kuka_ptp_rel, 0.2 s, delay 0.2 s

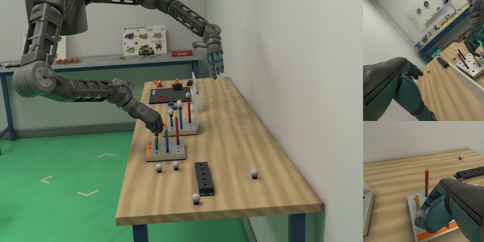R joints -16 41 -45 119 -22 -54 115, 330 -132 78, 20 49 -85, 83 -55 -12, 8, tips 18 30 124, 15 62 124, 7 45 62, -10 43 56. L joints 86 30 -120 69 -7 43 71, 583 61 243, 7 -35 -93, 7 94 -34, 96, tips 15 12 123, 21 -106 124, 4 -106 125, -13 -107 122. Torso joints 552. Camera 398 -1870 585, 2 96 -27, 100 -3 -6

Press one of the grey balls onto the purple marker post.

R: PTP_REL {A1 -0.38, A2 -0.68, A3 0.19, A4 -0.01, A5 -0.86, A6 -0.83, A7 0.64}
R: GRIP(13.9)
R: SET_thumb({thumb_x -0.7, thumb_y -8.9, thumb_z 1.6})
R: SET_index({index_x -0.6, index_y 8.6, index_z 1.6})
